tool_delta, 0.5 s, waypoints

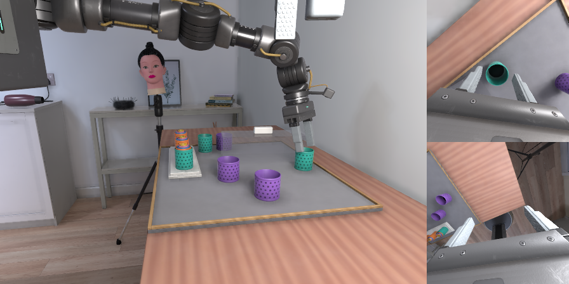R 71 -41 235, 0 100 0, -6 0 -100, 110. L 263 214 729, 20 97 -17, -66 0 -75, 66. Camera 1094, 0 27 96, 100 1 0

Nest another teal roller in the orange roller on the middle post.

R501500500500500500500 L494500525
